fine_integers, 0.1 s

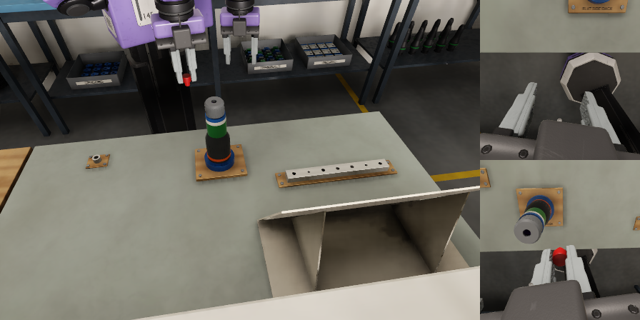R 539 -120 280, -1 -1 -100, -25 -97 1, 18. L 455 74 227, 0 1 -100, -57 -82 -1, 59. Base. Camera 1082 -317 601, -59 36 -72, 53 85 -2
53917,-11962,27986,31062,-4018,-153,1838,45498,7449,22725,-29900,9421,11,5897,0,0,0

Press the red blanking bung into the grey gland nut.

56625,-7838,25879,31139,-4006,1,0,45514,7417,22700,-29907,9426,20,5897,-5,1,2
